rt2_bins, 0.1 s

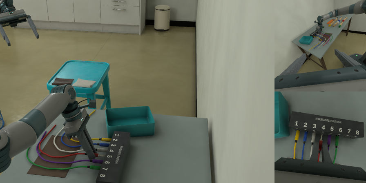R 548 -593 33, 22 -28 -94, -78 -62 0, 12. L 637 61 306, -10 -84 -54, -98 17 -9, 128. Camera -52 -1477 830, 61 65 -45, 73 -68 1

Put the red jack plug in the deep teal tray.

0 128 129 134 128 128 126 254 128 127 128 128 128 128 0
